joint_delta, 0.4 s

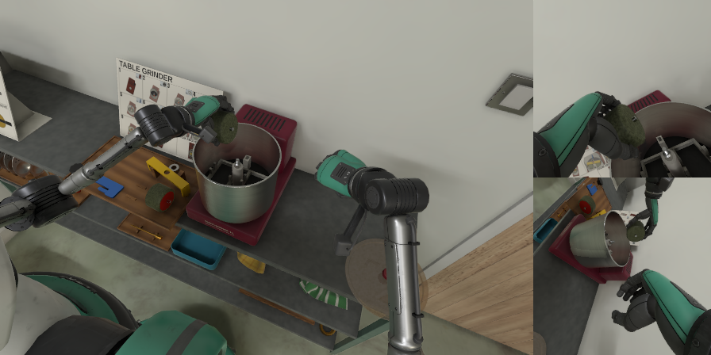R joints 20 62 9 118 80 -77 -53, 474 -329 359, 53 -22 -82, 37 93 -1, 26, tips 15 26 124, 21 67 125, 4 67 125, -13 68 122, -27 70 109. L joints 47 13 -42 109 4 -80 49, 569 -9 332, 43 -18 -88, -90 1 -44, 77, tips 16 -2 125, 21 -94 126, 4 -94 126, -13 -94 122, -28 -93 107. Torso joints 337. Base. Camera 68 -275 833, 60 16 -78, 34 -94 8

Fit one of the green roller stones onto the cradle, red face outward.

R495500506503501499500499t500500500i501500500m500501500r500500500l500501500 L580481450388630402490485t501455493i500524500m500512499r500508500l500499500 B500500500
